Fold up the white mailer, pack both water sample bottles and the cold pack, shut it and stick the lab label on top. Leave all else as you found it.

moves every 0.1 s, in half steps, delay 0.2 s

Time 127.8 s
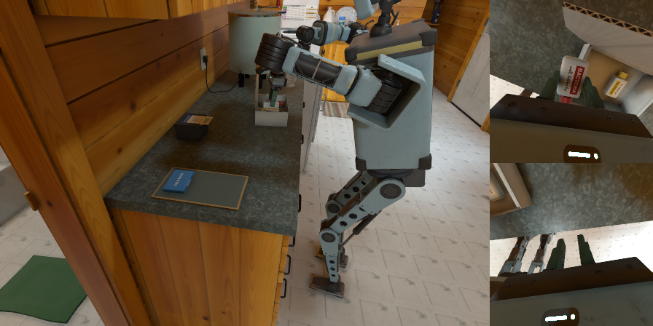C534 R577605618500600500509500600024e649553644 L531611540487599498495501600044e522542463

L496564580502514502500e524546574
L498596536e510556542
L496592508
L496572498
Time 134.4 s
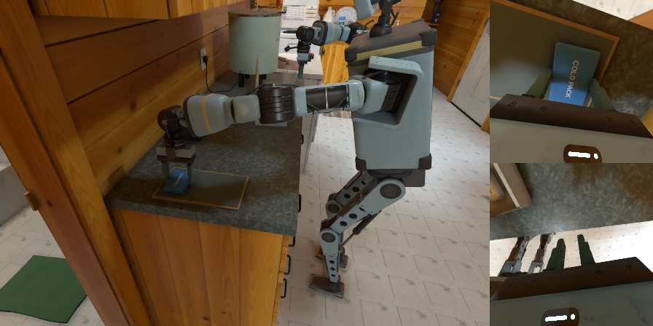C534 R577605618500600500509500600024e649554644 L446637427498599487401500516070e521566419

L500496498
L500458498
L500422500
L500434502
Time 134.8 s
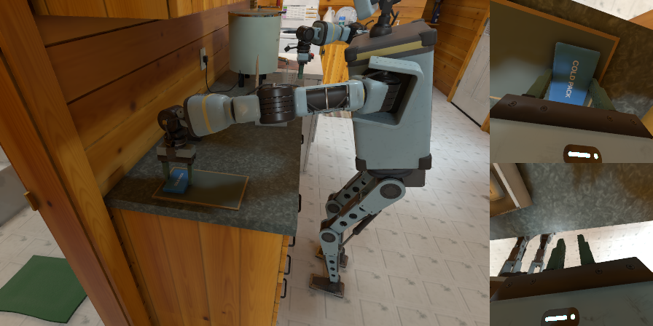C534 R577605618500600500509500600024e649554644 L447636426498599486401500516070e522566418

hold
hold
L498500500
hold
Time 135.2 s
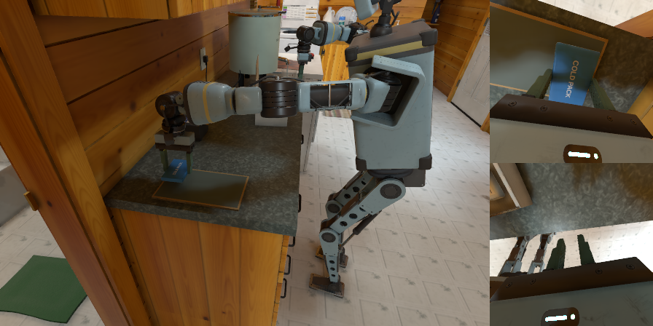C534 R577605618500600500509500600024e649554644 L447626427498599487401500516070e522561417

hold
L516452516e508466484
L536410532500502500500e520442464
L556420552500514500500e526448456
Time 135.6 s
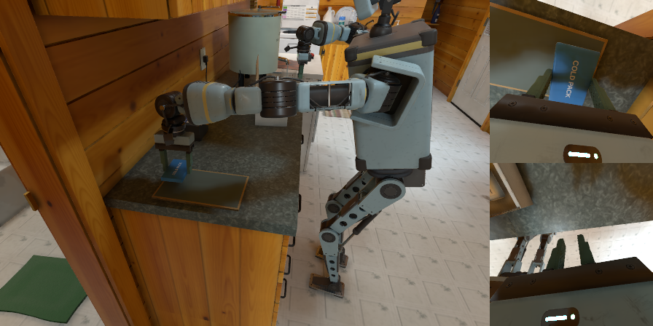C534 R577605618500600500509500600024e649554644 L447625427498599486401500516070e522561417

L572460568500526498500e524470458
L580486580498532498500e520482466
L584496586500536498500e516488474
L588496592502538500500e512486484
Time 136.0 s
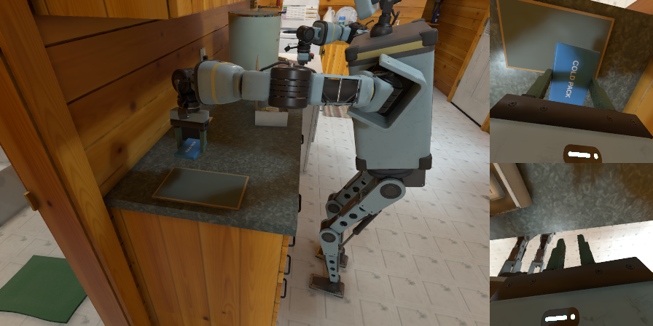C534 R577605618500600500509500600024e649553644 L459611439496599487404500529070e527551408

L592498592502538498500
L592498594500538498500
L590500594500538498500
L588500594500540498500e488486530
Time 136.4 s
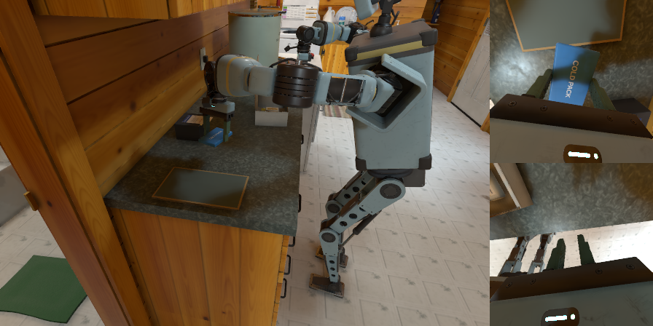C534 R577605618500600500509500600024e649553644 L478611458492599488416500554070e530548404

L588500594500538498500e486480538
L592498594502538500500e484482546
L592500594502538500500e482484554
L590498594500540498500e480484566
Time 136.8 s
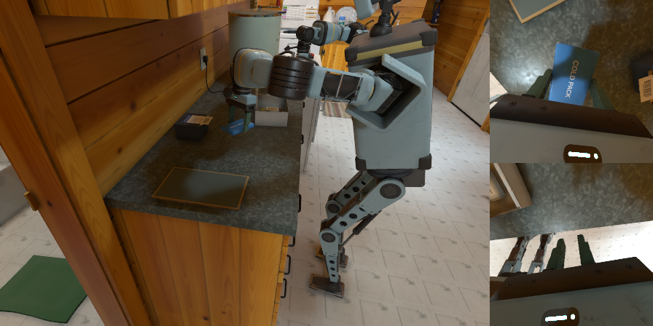C534 R577605618500600500509500600024e649553644 L497611479489599490434500575070e528545410

L590500594500538498500e480486578
L586498596502538500500e484484584
L584498598502540500500e488484596
L572500602500536498500e492488606
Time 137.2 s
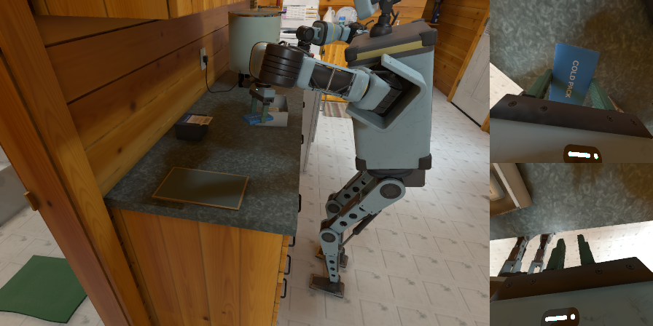C534 R577605618500600500509500600024e649553644 L516610499487599494458500591070e523542424

L558500612500530498500e498494618
L538500620500526500500e504502618
L522502626502522500500e512508618
L512502628502520500500
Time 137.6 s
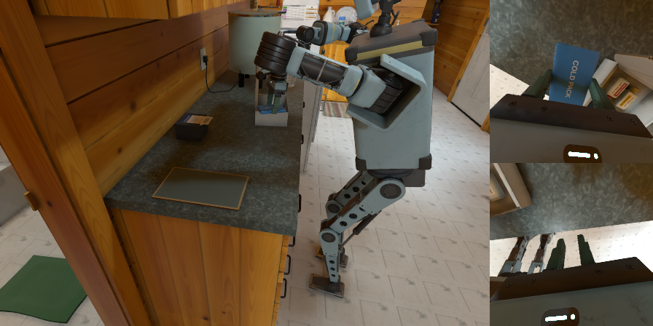C534 R577605618500600500509500600024e649553644 L530610522487599497482501598070e521539447

L510502628502520500500
L508504628500522500500
L508508626502520502500e544526610
L506536602502516502500e540534590
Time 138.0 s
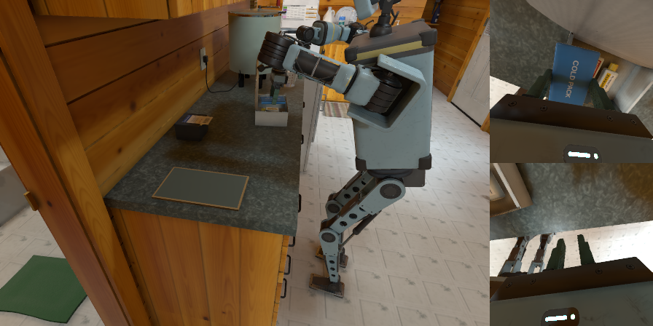C534 R577605618500600500509500600024e649554644 L534611549487599499498501600070e525542472

L502570564502510502500e526548560
L498578530e512548532
L496568508e502538514
L494550498500500500500e498526504
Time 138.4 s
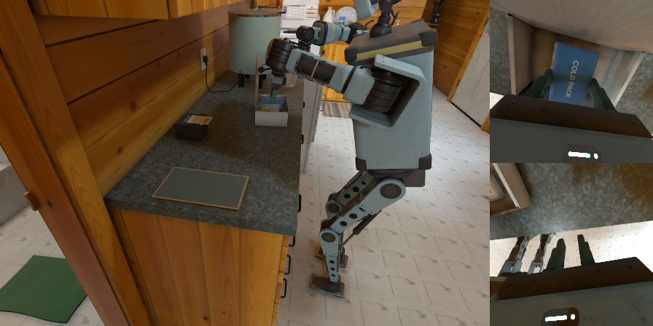C534 R577605619500600500509500600024e649554644 L535621568486599501509500600070e533550492

L498534498
L498514500
hold
L498502498
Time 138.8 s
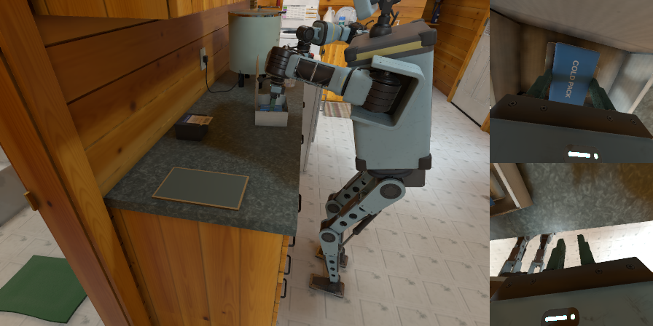C534 R577605618500600500509500600024e649554644 L535630569486599501509500600070e533556494

hold
hold
hold
L500500500500500500513
hold
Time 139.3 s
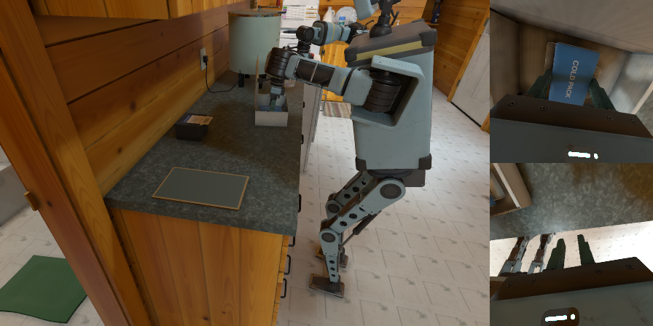C534 R577605618500600500509500600024e649554644 L535631569486599501509500600070e533557494

hold
hold
L502484500
L506438500
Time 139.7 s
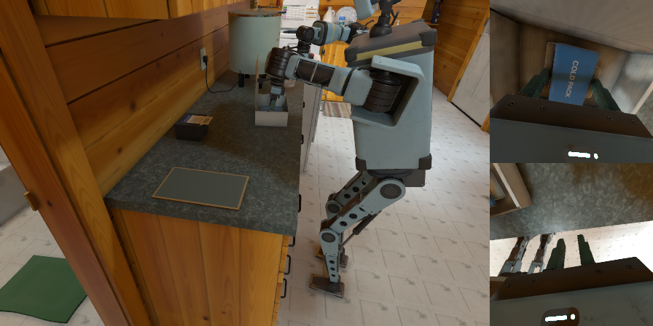C534 R577605618500600500509500600024e649554644 L535631569486599501509500600083e533557494

L508398494500504500495
L508398474502520500500e488436462
R492496496500492502503 L506416450502538500491
R468486484498470504500 L502434432502552502500
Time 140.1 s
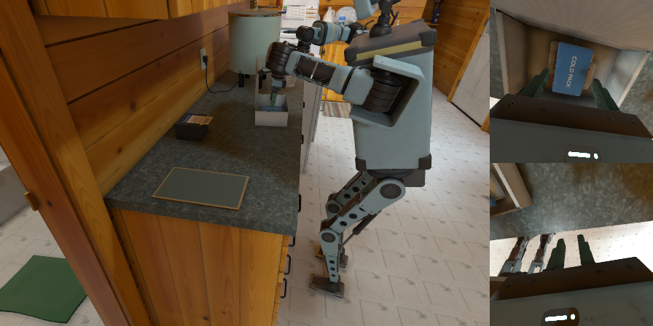C534 R577605618500600500509500600024e649554644 L536619568486599501510500600078e533551492

R446474470496452508505 L496446420502560502492
R438470466496444510500 L490456416502564502500
R438470466494442510500e448478490 L488458418502566502495
R438470466494442510500 L486466430500566500500e480492412
